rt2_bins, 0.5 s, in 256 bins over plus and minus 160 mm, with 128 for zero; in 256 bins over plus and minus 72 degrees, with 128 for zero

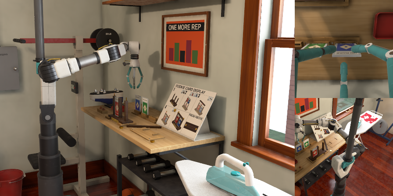R 621 142 212, 0 0 -100, 32 95 0, 35, tips 0 -24 199, 21 12 199, -21 12 200. Base. Camera -13 -2207 590, 29 94 -19, 96 -30 1

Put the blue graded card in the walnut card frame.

0 137 134 127 128 129 128 204 128 128 128 128 128 128 128 128 128 128 128 128
